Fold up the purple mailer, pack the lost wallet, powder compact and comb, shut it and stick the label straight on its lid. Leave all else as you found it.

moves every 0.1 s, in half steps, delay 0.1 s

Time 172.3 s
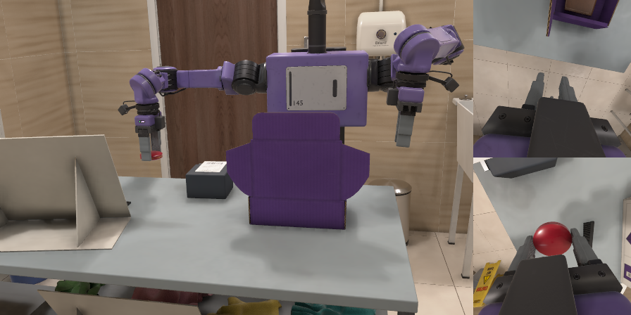C515 R434594603499600500477500403067e434543686 L592570520491600502523500597030e640519591

R622496428
R620498428
R620498428
R620498428
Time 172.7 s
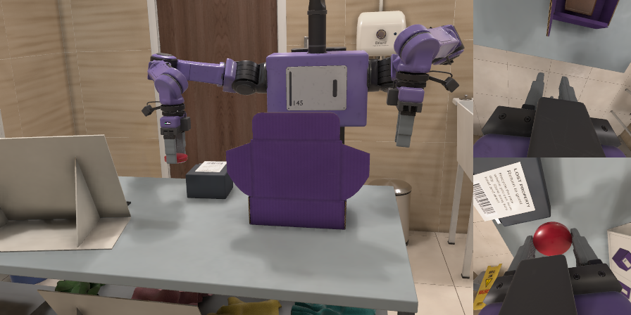C515 R454594591499600501477500403067e436531672 L592570520491600502523500597030e641519591

R620496428
R622496426
R622496426
R622498426
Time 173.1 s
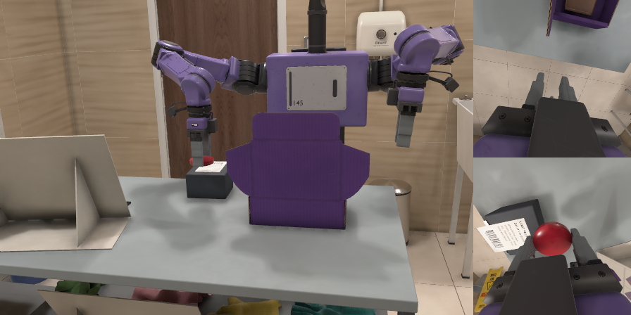C515 R474593579499600501477500403067e443522655 L592570520491600502523500597030e641519591

R622496428e573478403
R622496428e577486406
R622496428e583494411
R620500427e590500414
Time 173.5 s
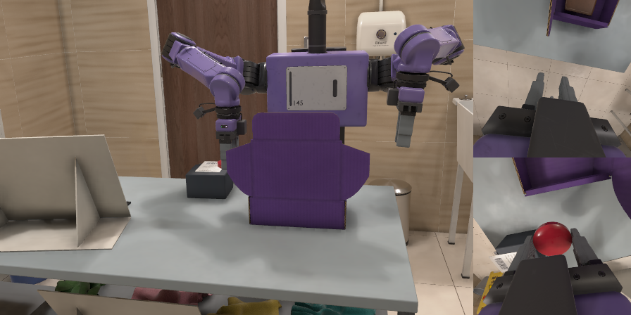C515 R494593567499600501477501403067e455517638 L592570520491600502523500597030e641519591

R618514429e595510418
R611532433e592524423
R588566447e577540435
R561596462e555554449
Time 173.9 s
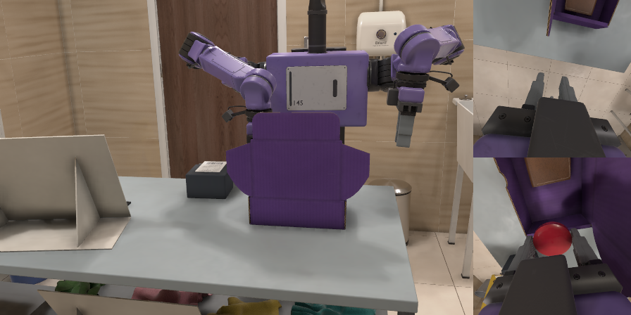C515 R514594555499600501477501403067e471518624 L592570520491600502523500597030e641519591

R532624480e532564463
R512630491e519566470
R502606500e509556479
R500572500
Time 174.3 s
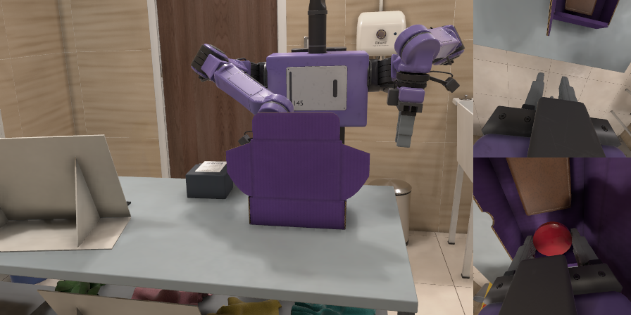C515 R522612551500600501477501403067e479528616 L592570520491600502523500597030e641519591

R500536502
R500514500
hold
hold
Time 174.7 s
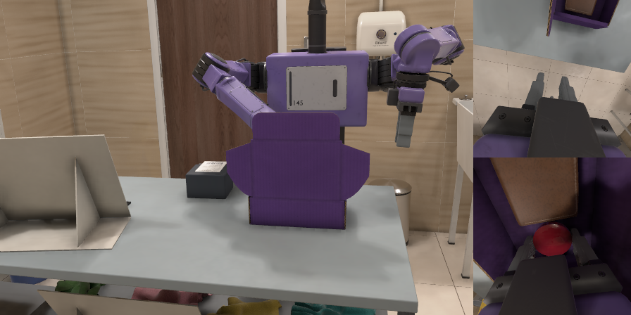C515 R522621551500600500477500403067e480532615 L592570520491600502523500597030e641519591

R500488500500500500517
R500470500
R500432500
R499398502
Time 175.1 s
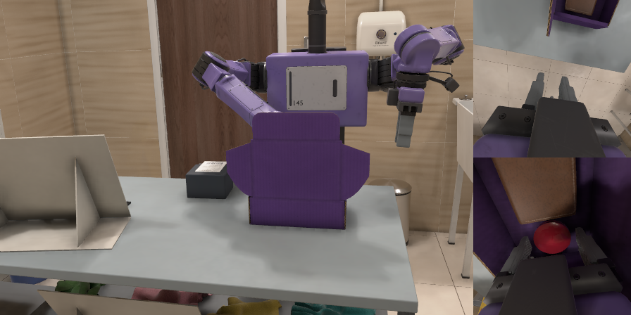C515 R522619551500600500477500403084e479531615 L592570520491600502523500597030e641519591

R488374503e484438527
R475372508e473442534
R440398517
R408432527
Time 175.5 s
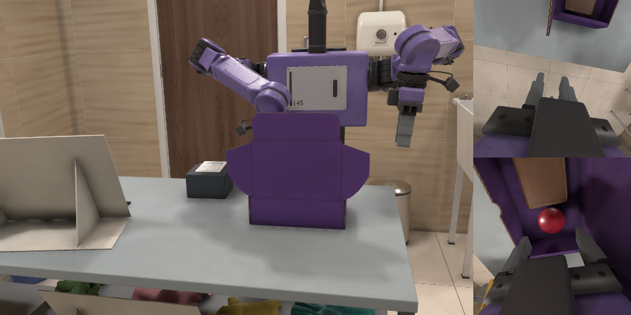C515 R520599551500600499477499403084e477522619 L592570520491600502523500597030e640519591

R381468534
R367490538e417500562
R363502539e419510564
R363506539502500500495e423516565
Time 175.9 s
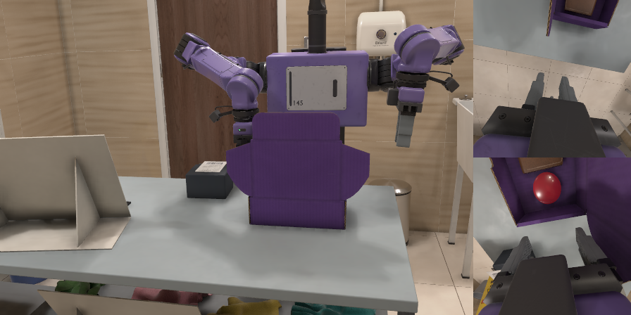C515 R501593556500600499477499403084e465518628 L592570520491600502523500597030e640519591

R365506538e430520565
R366508540
R366506540500502502500
R365508538
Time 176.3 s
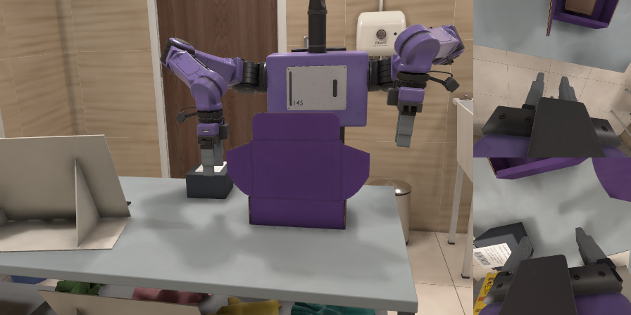C515 R478594563501600500477500403084e453521639 L592570520491600502523500597030e641519591

R367506538
R367506538500500502495e461526557
R365506538e464530554
R365506538500500500495e469530549
